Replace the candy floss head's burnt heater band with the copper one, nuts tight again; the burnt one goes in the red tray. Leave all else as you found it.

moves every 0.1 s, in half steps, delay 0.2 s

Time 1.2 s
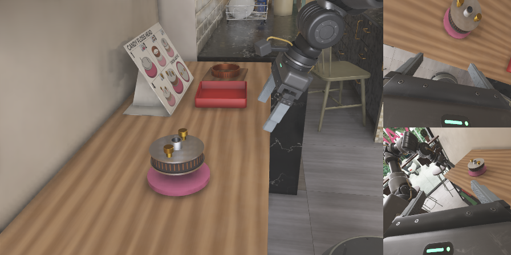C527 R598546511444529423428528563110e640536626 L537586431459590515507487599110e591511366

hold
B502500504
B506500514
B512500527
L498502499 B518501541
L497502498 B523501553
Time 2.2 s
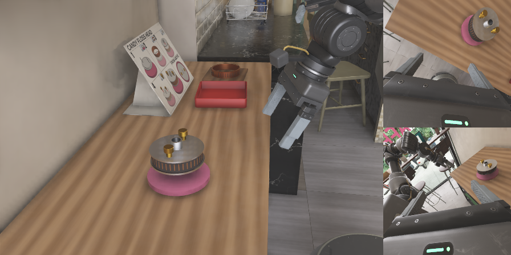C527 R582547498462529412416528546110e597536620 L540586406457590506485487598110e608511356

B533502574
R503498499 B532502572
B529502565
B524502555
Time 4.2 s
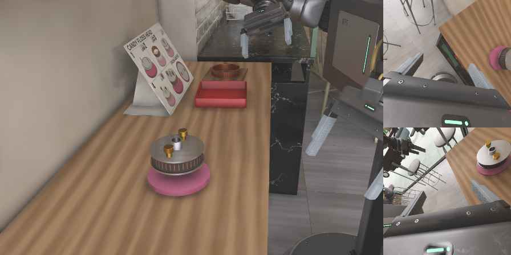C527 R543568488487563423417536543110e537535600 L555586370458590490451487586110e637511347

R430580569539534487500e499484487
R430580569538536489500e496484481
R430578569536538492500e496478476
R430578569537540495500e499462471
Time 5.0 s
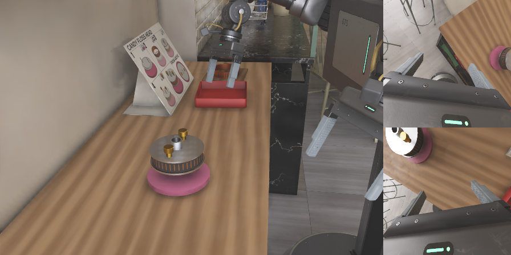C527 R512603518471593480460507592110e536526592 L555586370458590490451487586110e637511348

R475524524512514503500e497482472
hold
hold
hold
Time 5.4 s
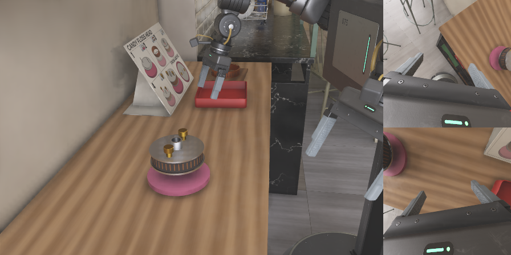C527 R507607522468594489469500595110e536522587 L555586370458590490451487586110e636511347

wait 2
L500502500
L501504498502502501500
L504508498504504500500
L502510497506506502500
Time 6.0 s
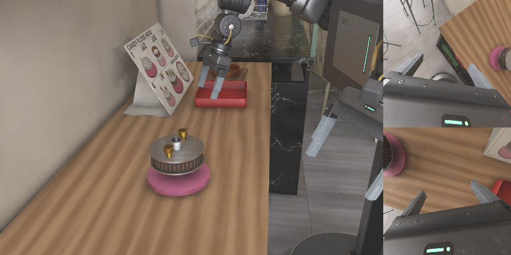C527 R508607522468594489468500595110e536522586 L555586370458590490451486586110e637512347

L502514497506506502500e515530488
L501520498508508503500e516534486
L501524503508512503500e516544482
L497526508509516504500
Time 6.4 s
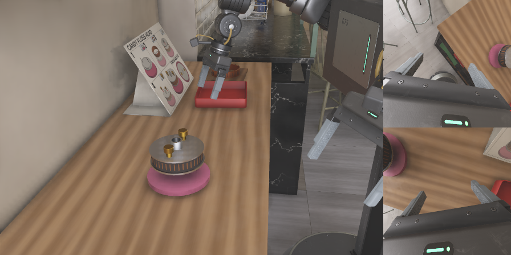C527 R508607522468594489468500595110e536522587 L556589369456590495455483588110e640519344

L494530513512520503500
L490534520511522505500e502568478
L486536526511526505500e495576475
L479536536512530508500e485578479
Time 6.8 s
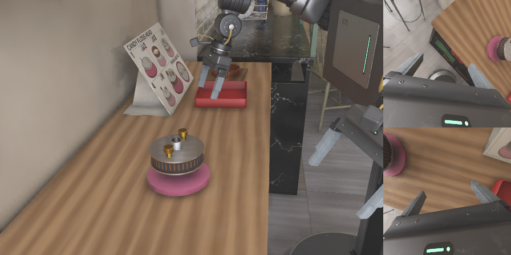C527 R508607522468594489468500595110e536522587 L554595372454588510469474591110e642531340

L472534544511534509500e477576480
L467534555510538511500e466576483
L465530563509542513500e452572490
L461526572506546513500e441564493
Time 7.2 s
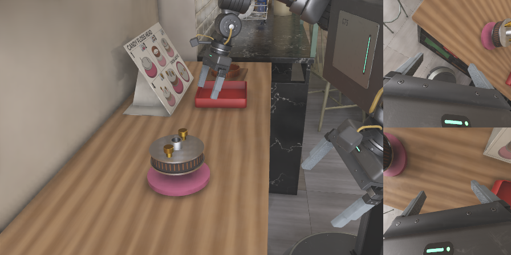C527 R508607522468594489468500595110e536522587 L550602379453585525489466593110e637547335

L459520578503548514500e431554496
Re500500500 L460516581499550516500e423544501
L459510583497552519500e419534505
Re500500500 L459504586494556520500e410518511
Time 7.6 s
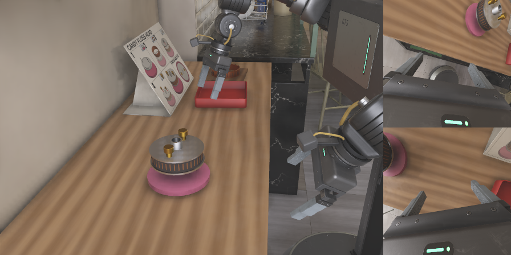C527 R508607522468594489468500595110e536522586 L541608396458579545528464589110e624559334

L465502584490556520500e406504513
L466496578487556520500e407490519
Re500502500 L472496570484554521500e414476523
L475494562482552521500e420462525
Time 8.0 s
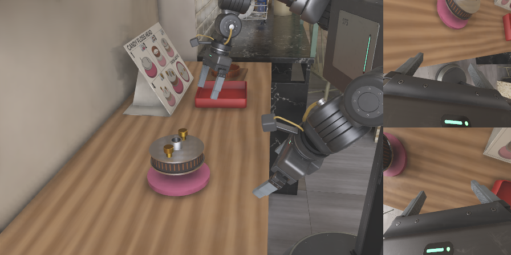C527 R508607522468594489468500595110e536522586 L534608411466577554561474575110e604560337

L478492550478550519500e423452531
L480490539476546518500e432448532
L481490530476542518500e442442534
L483490522475540517500e451438533
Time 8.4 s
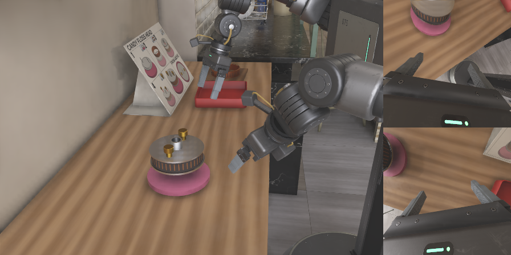C527 R508607522468594489468500595110e536523587 L528607424476581554589496546110e588551343

L484490514475536517500e460438533
L485488505476532515500e468440532
L485488497478528512500e476442530
L485488493479524510500e482446529
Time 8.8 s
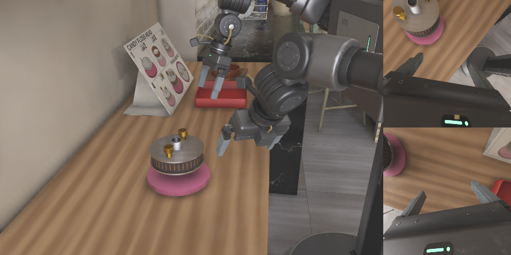C527 R508607522468594489468500595110e536523587 L524605427479586546597512522110e580539350

L487490491480518509500e487452525
L491488492483516508500e490460522
L492490490486514507500e494466517
L494492491490510505500e497474512
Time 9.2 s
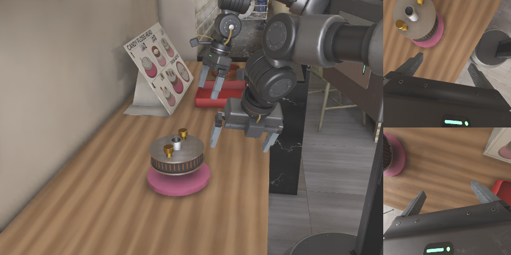C527 R508607522468594489468500595110e536523587 L521602425479591535598521502110e577529355

L496494495493504503500e499482509
L499498497497502501500
hold
hold
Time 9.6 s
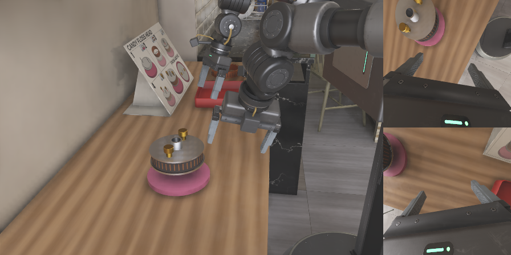C527 R508607522468594489468500595110e536523587 L521601424479593531597524496110e576525357

hold
L470500514491508499460
L437498528483518496460
L412498541475526494460
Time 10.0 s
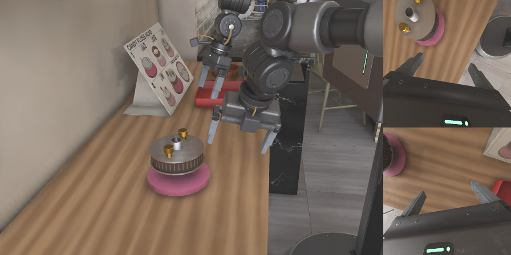C527 R508607522468594489468500595110e536523587 L517601425480594529597523491099e574524359

L402500546474528493460
L399500547472530492460
L398498544473530490469e417478667
L404500543476530489500e430490676
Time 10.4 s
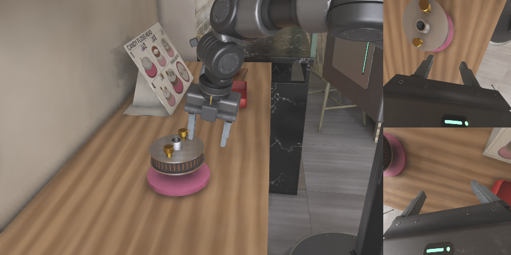C527 R507607522468594489468500595110e536523587 L496601434491599514594513468043e555518385

L411502538478528490500
L436512530483522494500
L463520517488514497500
L486516503
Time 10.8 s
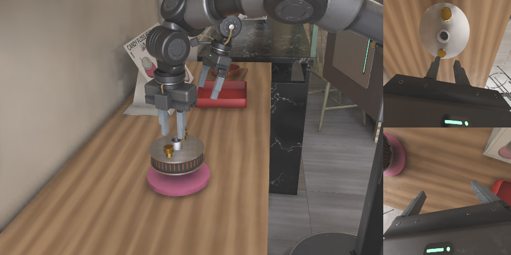C527 R507607522468594489468500595110e536522586 L482602441499600502588502452034e542519418

L498506496499502502500
hold
hold
hold
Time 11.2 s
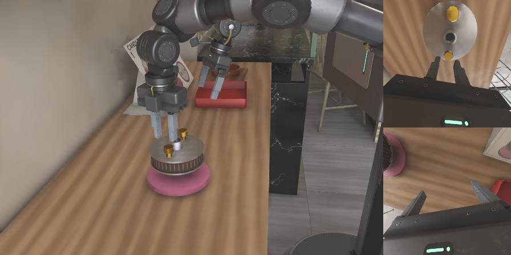C527 R508607522468594489468500595110e536522587 L480604441499600500586500450034e541521422

L499500502
L500504500
L504522500501502498500
L508542503
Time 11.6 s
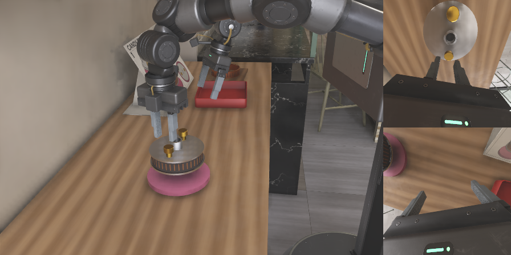C527 R508607522468594489468500595110e536522587 L480604442499600500586500450034e541521422

L506548502498502499500
L503538499
L500520500
hold
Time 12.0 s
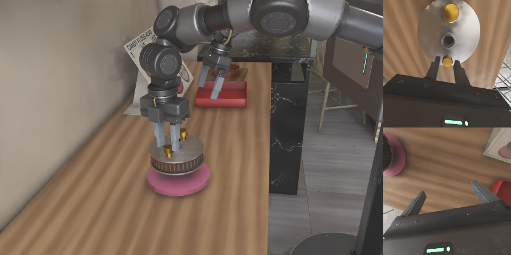C527 R507607522468594489468500595110e536522587 L481613442500600499586499448034e539526421

hold
L500498500502500501467
hold
hold
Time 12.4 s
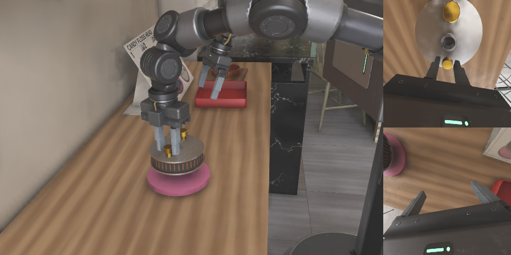C527 R508607522468594489468500595110e536522587 L481614442500600500586500448030e539526421

hold
hold
L500500500500500500500
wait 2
L500500500500450500500
L500500500500400500500
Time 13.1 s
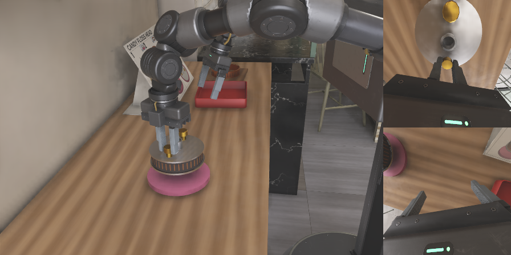C527 R508607522468594489468500595110e536522587 L481614442500600500587500451025e539526420

L500500500500376500500
L500500500500374500500
L500500500500374500500
L500500500500374500500e497508501
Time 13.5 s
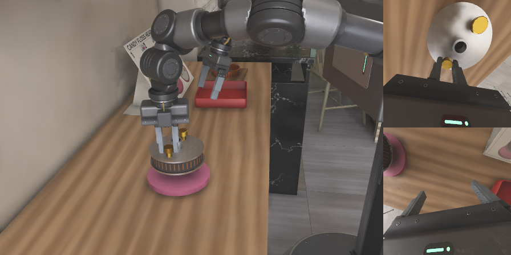C527 R508607522468594489468500595110e536522587 L481613442500600500594500534025e538531419

L500500500500374500500e501496503
L500500500498376499500e502494504
L500500500498376499500e501500503
L500500500500376500500e499502502
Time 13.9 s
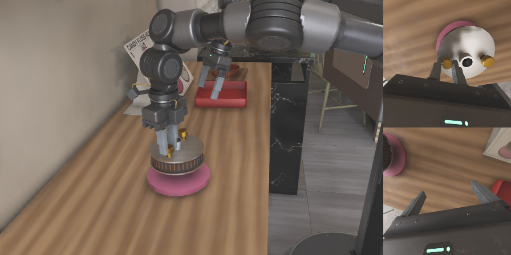C527 R508607522468594489468500595110e536522587 L481613442500600500531500595025e537532419

L500498500500374500500e499502502
L502498501498372499500e500500504
L502498501498374499500e501498503
L502498501500374500500e499498502
